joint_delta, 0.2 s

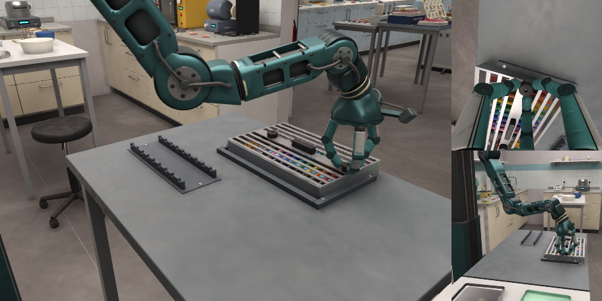R joints 24 25 79 8 -64 167, 550 -195 55, 1 0 -100, -98 21 -1, 27, tips 0 -22 151, 17 10 151, -20 12 152. Torso joints 819. Base. Camera -57 -603 402, 53 74 -42, 81 -59 -2

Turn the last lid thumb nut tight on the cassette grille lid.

R500499501500499500504t500498501i503502501m499501500 B500500500
